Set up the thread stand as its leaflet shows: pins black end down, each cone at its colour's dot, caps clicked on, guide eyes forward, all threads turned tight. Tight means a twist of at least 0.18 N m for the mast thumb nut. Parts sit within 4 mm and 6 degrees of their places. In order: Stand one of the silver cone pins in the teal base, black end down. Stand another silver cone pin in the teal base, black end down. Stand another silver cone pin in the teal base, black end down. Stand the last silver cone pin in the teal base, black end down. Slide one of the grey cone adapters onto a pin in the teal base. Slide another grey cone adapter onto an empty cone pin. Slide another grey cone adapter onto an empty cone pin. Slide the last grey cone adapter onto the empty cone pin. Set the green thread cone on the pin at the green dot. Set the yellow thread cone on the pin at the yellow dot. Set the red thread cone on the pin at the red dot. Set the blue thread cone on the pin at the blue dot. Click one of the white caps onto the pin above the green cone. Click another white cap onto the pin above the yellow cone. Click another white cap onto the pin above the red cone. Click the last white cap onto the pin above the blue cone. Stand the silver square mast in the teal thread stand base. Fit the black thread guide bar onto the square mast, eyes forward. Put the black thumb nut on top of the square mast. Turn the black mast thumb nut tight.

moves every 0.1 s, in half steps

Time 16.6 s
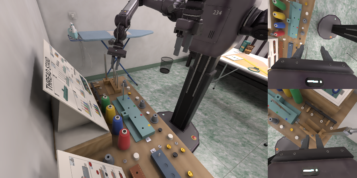C537 R473603438485591461406500535022e509504527 L553549383500600500576500565060e619464348

R500520491499500502500
R503510495
hold
hold
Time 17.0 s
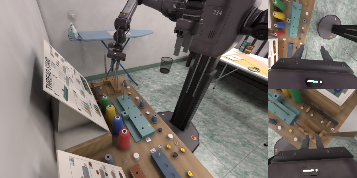C537 R473606437485591460406500535022e507502524 L553549383500600500576500565060e619464348

hold
hold
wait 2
R503498499
hold
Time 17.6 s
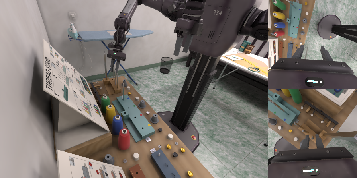C537 R473606437485590460406500535022e507502523 L553549383500600500576500565060e619464348

hold
hold
R502498501500500500478
hold
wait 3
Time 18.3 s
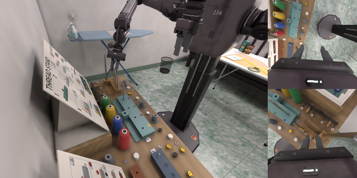C537 R473607437485590460406500535013e507502523 L553549383500600500576500565060e619464348

hold
hold
hold
R504490502
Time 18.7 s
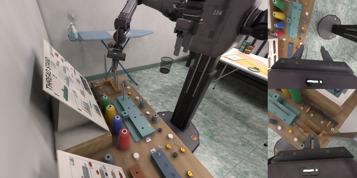C537 R473606437485591460406500535007e507502523 L553549383500600500576500565060e619464348

R504478502
R504466500
R504460500
R507460504499504502500
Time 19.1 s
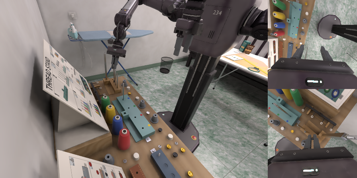C537 R473599437485590460407500535007e509503526 L553549383500600500576500565060e619464348

R515466505497508501500
R525476503495510502500
R533488496494510504500e518552527
R537494492493510505500
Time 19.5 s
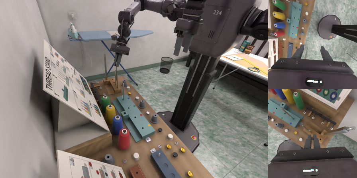C537 R478596436480588458409500542007e514512533 L553548383500600500576500565060e619464348

R539496492491510505500
R553498473488504505500
R572504448487498505500
R566504438488492505500e507646508
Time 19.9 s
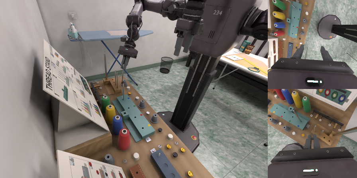C537 R491596428476584451410500544007e514514534 L553549383500600500576500565060e619464347

R551502440491486505500e511654487
R545502435493484501500e504634469
R544500424496480500500
R545498408497474501500
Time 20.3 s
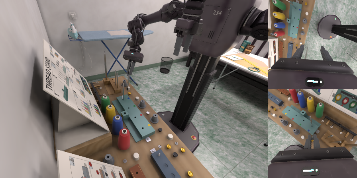C537 R500597412482581444405500531007e515544528 L553548383500600500576500565060e619464348

R538498399502472501500
R528496396504472500500
R517492397510472498500e457526365
R508492402514474498500e445482366
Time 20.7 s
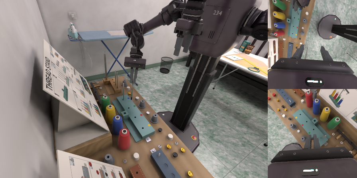C537 R505596390495584446400500510007e509559502 L553549383500600500576500565060e619464348

R495494415516480499500e450460380
R486496433518488500500e462454395
R485502457515494501500e477462424
R489510477509500500500e490478457
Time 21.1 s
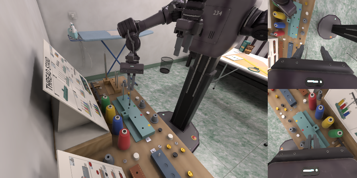C537 R501598377500590457400500501007e500550479 L553549383500600500576500565060e619464348

R495508493504502500500e496492480
R500500500e499498493
R502498501499500502500
hold
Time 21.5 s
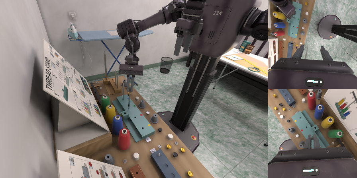C537 R501598376499591458400500502007e500549477 L553548383500600500576500565060e619464348

hold
R502498501
hold
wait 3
R502502501
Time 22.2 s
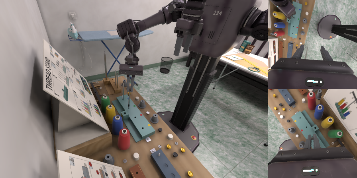C537 R501598376499591457400500502007e500549477 L553549383500600500576500565060e619464348

R502506501
R504510502e498496504
R504510502498500499500e497494505
R502508501e497494505
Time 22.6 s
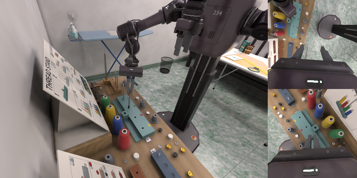C537 R501601376499590457400500502007e500548479 L553549383500600500576500565060e619464348

R502508501e497494501
R502508501
R502508501
R502510501
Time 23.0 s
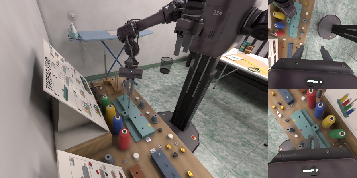C537 R501603376499590457400500502007e499548479 L553549383500600500576500565060e619464348

R502510501
R502508501
R504508502
R504508502
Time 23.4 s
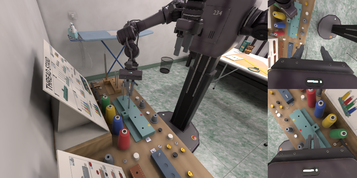C537 R501606376499590457400500502007e500549480 L553549383500600500576500565060e619464348

R502508501
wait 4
R503500499500500500515
hold
hold
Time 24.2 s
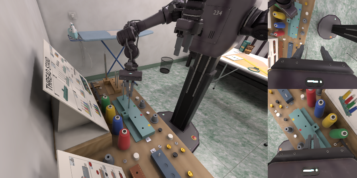C537 R501606376499590457400500502007e500549480 L553549383500600500576500565060e619464348

hold
hold
hold
R503492504
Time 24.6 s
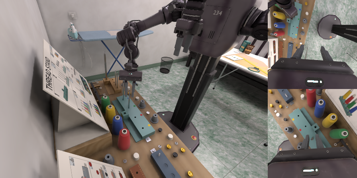C537 R501607376500590457400500502022e500549480 L553549383500600500576500565060e619464348

R503476512
R502460519
R502452523e485464513
R501448530500502500500e479446521
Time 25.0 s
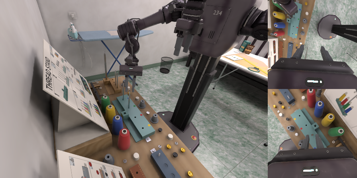C537 R501600380499590457400500502022e498545483 L553549383500600500576500565060e619464348

R494446544500506500500e481440535
R488448561502510501500e487446554
R479458579500512500500e499456571
R471470592500514500500e510468585
